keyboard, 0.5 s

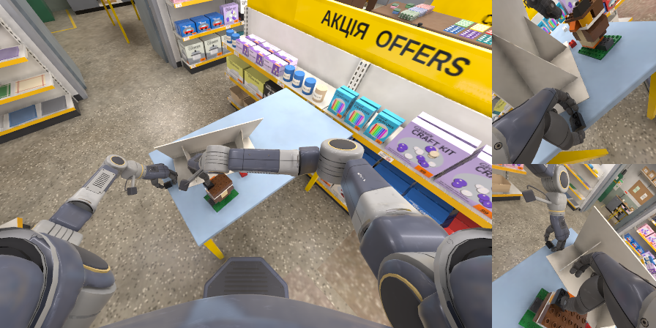R -166 589 336, 0 100 0, -73 0 68, 48, tips 17 14 125, 23 77 125, 7 78 126, -10 41 66, -21 39 60. L -360 735 382, 0 100 0, -88 0 -48, 39, tips 15 -20 124, 23 -74 125, 6 -73 125, -10 -40 66, -21 -39 60. Base. Head 0 56. Camera 1512, 0 83 56, 100 0 0

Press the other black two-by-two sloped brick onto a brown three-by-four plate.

R> r22 x1 thumb -1 1 -1 L> x13 thumb 0 -4 0 index 0 7 0 middle 0 6 0
